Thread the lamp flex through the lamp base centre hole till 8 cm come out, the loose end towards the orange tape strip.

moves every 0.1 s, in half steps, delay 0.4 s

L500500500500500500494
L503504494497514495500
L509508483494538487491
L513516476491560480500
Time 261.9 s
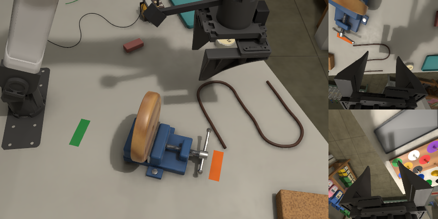C554 R532608208499600501492499600075 L520610354499600499491501600075

L514520468488578475494
L519518461485590471500
L528514460484594467493
L532516461484596467500
L531520463484598467494
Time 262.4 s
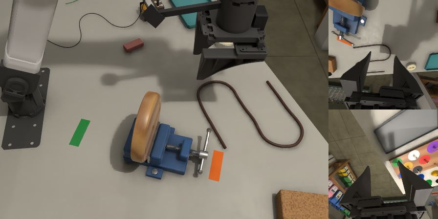C554 R532608208499600501492499600075 L520612353500600498501502600056

L532520461484598467500
L530520461484600467494
L530520461484598467500
L530522461484596467500
L527534462483590470500
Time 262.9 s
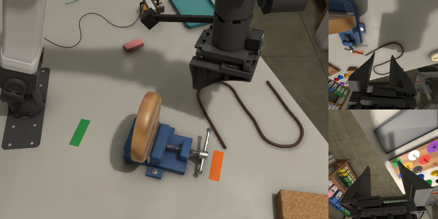C554 R532608208499600501492499600075 L521616348509599488545507589043

L523552464484582477497
L518558467487568481500
L516554470489554484500
L513544474
L512534480
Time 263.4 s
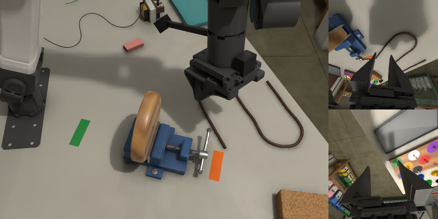C554 R532608208499600501492499600075 L524622344511596476580505560034

hold
hold
hold
hold
hold
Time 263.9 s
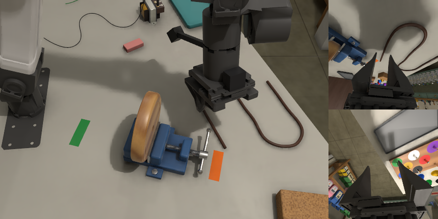C554 R532608208499600501492499600075 L525627341512594469592501539034

L494518489497506504500
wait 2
L494528489497506504497
L494538489497506504496
L494550489
L494558487497506506497
L494558487
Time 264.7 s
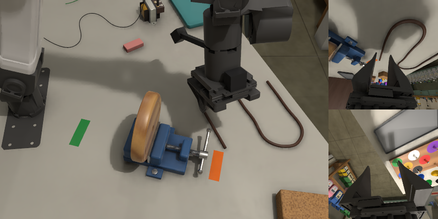C554 R532608208499600501492499600075 L527627341513594469593499537034

L497552485
L498544487496506501500
L498536487
hold
hold
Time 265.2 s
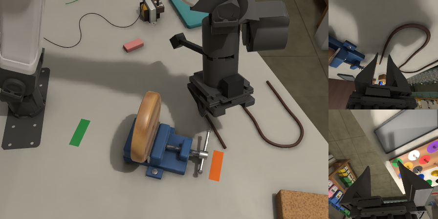C554 R532608208499600501492499600075 L526632341512594469593500537027

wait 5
L498526489496506501473
hold
hold
hold
hold
L490526488
hold
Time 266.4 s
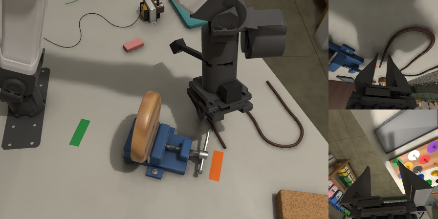C554 R532608208499600501492499600075 L526634341512594469593501536027

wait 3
L499474496498496502500
L504424503500488498500
L495392503500480498500
L481364503500472498500
L453358501500464498500
L417370499502456502500
L388390502501450508500
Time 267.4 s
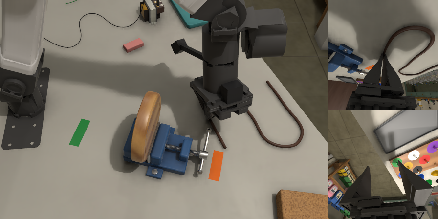C554 R532608208499600501492499600075 L526634341512594469593500536005

L373408505502442513500
L360428507501438514500
L354444510501436516500
L353458516501432514500
L350470517502432513500
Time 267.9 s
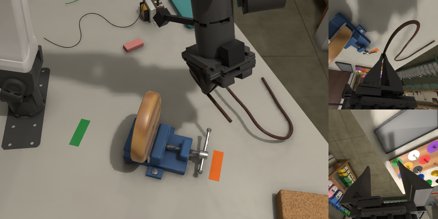C554 R532608208499600501492499600075 L521612341522593470585496552005

L349484515502432511500
L350494509502432511500
L355504502502434511500
L364510489502436509500
L388520477501442506500
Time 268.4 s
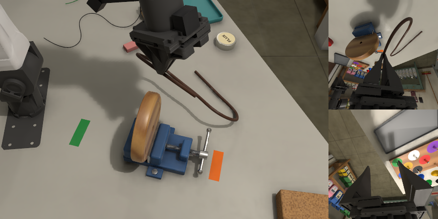C554 R532608208499600501492499600075 L501602342528593477566499575005

L412528468500448502500
L439534464500456502500
L462540464
L479538470502472502500
L494532477
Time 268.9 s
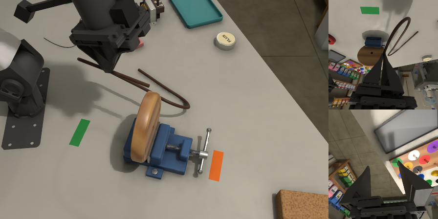C554 R532608208499600501492499600075 L480601341532593485542500591005

L503522484502484498500
hold
L507510497
hold
hold
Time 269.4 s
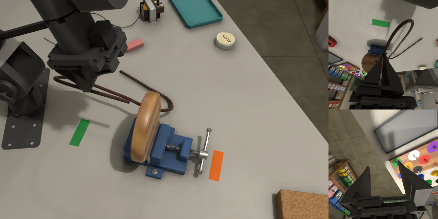C554 R532608208499600501492499600075 L472607335531594490530501595005

hold
hold
L499524492
L501540482502498502500
L500554476
L505558474
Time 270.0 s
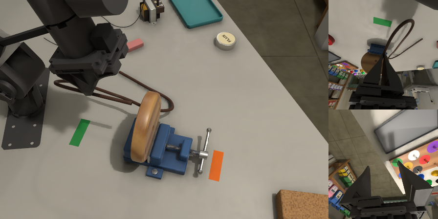C554 R532608208499600501492499600075 L473607334533594491526500596005

L510552477502494498500
L518538481
L529518485501496492500
L536500490500498488500
L534494494
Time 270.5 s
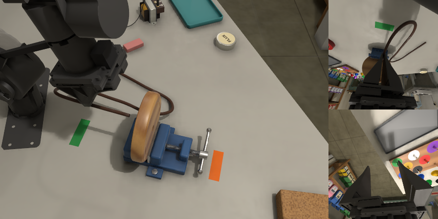C554 R532608208499600501492499600075 L472613332530595491528501596005

hold
hold
hold
hold
hold
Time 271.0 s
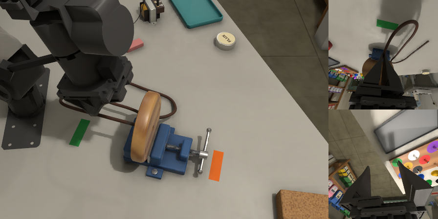C554 R532608208499600501492499600075 L475616330533594491527500596005

hold
L519490495499500496500
L526488493497500495500
L532488490
L537486488
L541486487
L541486487495502493500
L539488489
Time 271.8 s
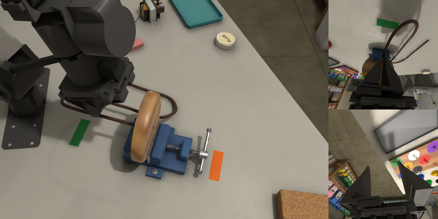C554 R532608208499600501492499600075 L475616330532594491526500596005

L535488488
hold
hold
hold
hold
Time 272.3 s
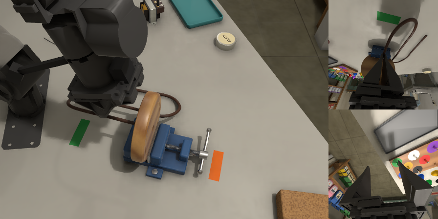C554 R532608208499600501492499600075 L479616329532594492526500597005

L521496496496502489500
L525504498497500483500
L535506496496500477500
L542510493495500473500
L544512494495500471500
L546508494495500471500
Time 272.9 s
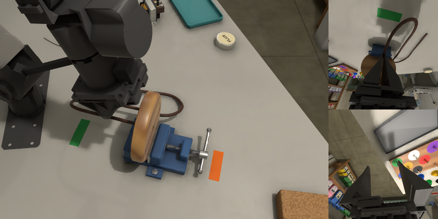C554 R532608208499600501492499600075 L480616329533594491526500597005

L546504494497500473500
L540500493496500475500
hold
L523500498
hold
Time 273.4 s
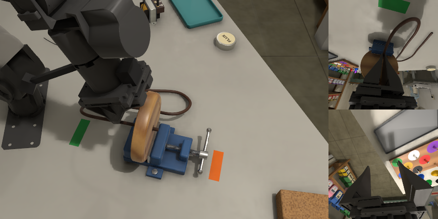C554 R532608208499600501492499600075 L485617327543590488526500597005

hold
hold
L500500500500500500500
hold
hold
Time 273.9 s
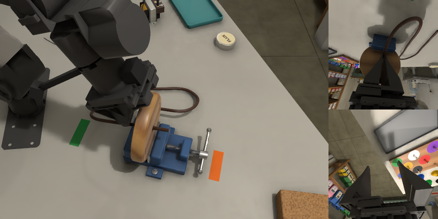C554 R532608208499600501492499600075 L488617326549586486526501597005

hold
L498500502500500500522
hold
hold
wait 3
L500464502504502513503
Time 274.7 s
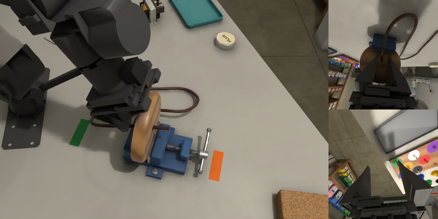C554 R532608208499600501492499600075 L489617326549586486526501597027

L502428500507502528500
L508396499510502543500
L519376497511502549500
L523388498512502555500
L529414499514502557500
L546446494512502555500
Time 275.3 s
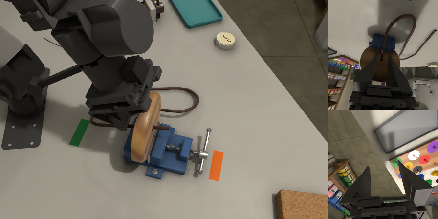C554 R532608208499600501492499600075 L489614326545588488526500597030

L557480490513502553500
L544530494512502555500
L525570496513502559500
L504600503512502557500
L491612506511502551500
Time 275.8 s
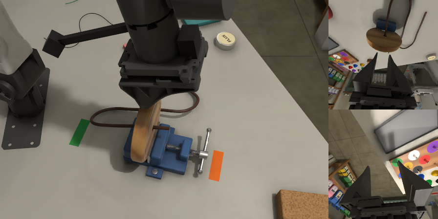C554 R532608208499600501492499600075 L499596323525597493525501597030

L487602506507502542500
L487584506504502533500
L487568504502502525500
L491550502501502518500
L494536501
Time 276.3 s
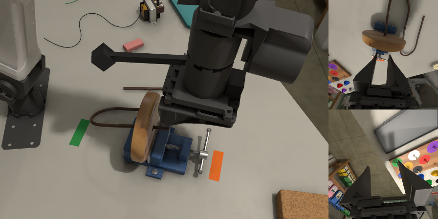C554 R532608208499600501492499600075 L504608323496600502525500597030

L496524501499500508500
hold
hold
hold
hold
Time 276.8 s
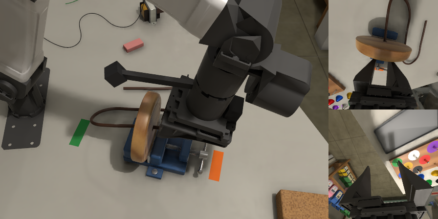C554 R532608208499600501492499600075 L503617323484599504525500597030

hold
L496516501499500506470
hold
hold
hold
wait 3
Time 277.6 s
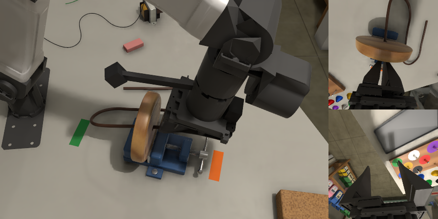C554 R532608208499600501492499600075 L503617323484599503525501597004

hold
L516508501502502502500
L535502496502502500500
L552500493500502498500
L569498488501502494500
L574500487500502490500
L571504489
L565508492501502494500
L560508493501502494500
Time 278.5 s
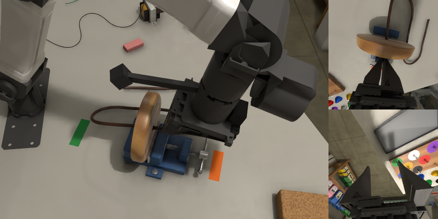C554 R532608208499600501492499600075 L505617322483598504525501597004

L552508495
L539506497
L528506501
hold
hold
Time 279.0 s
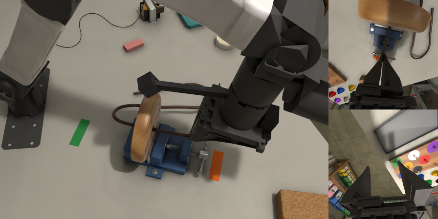C554 R532608208499600501492499600075 L516617319489599503526501597004

hold
L500500500500500500500
hold
hold
hold
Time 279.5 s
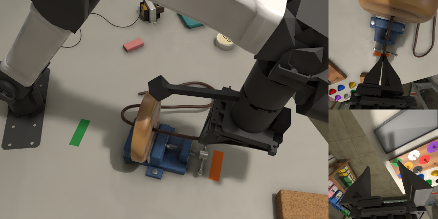C554 R532608208499600501492499600075 L519617318490599502526500597004

L500500500500500500533
hold
hold
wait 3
L506470513500500490500
L509442528498498479500
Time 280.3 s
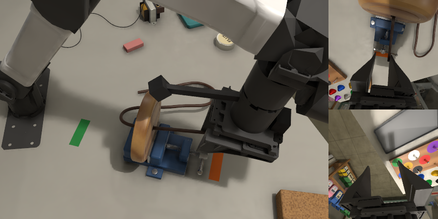C554 R532608208499600501492499600075 L519617317490599502526501597037

L511422551497494473500
L514406578496490469500
L515412608498484469500
L513430630498480475500
L506446642499480484500
L503456637498482489500
L503460616498486491500
L500464589499492494500
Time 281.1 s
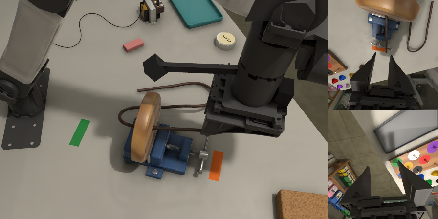C554 R532608208499600501492499600075 L521607323500600499522501598037

L498468557
L499470528499500494500
L502474513
hold
hold
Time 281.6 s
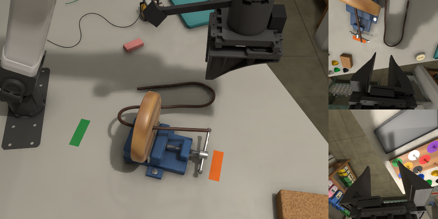C554 R532608208499600501492499600075 L522602345506600499508501600037

hold
hold
hold
hold
hold
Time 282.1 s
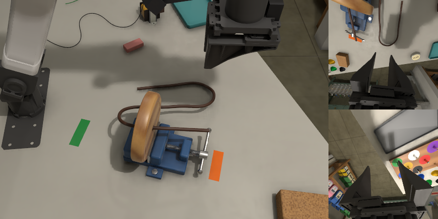C554 R532608208499600501492499600075 L522601349506600499507500600037

hold
hold
hold
hold
hold
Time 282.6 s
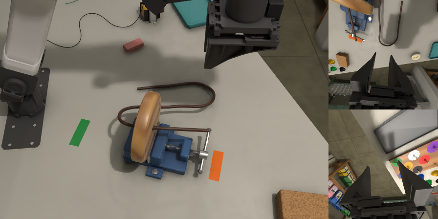C554 R532608208499600501492499600075 L522601349506600499507500600037

done
